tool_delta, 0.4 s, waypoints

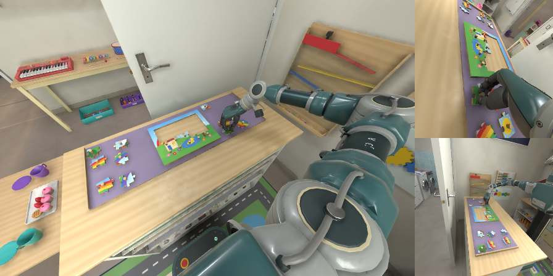R 105 506 463, 0 100 -2, -100 0 6, 3, tips 15 38 125, 24 56 125, 6 57 126, -10 40 63, -21 39 57. Base. Camera 541, 0 78 62, 100 0 0

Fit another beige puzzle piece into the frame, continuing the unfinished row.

R505530473500500499497t500506498i499497499m500496499r500500498l500501499 B500500500
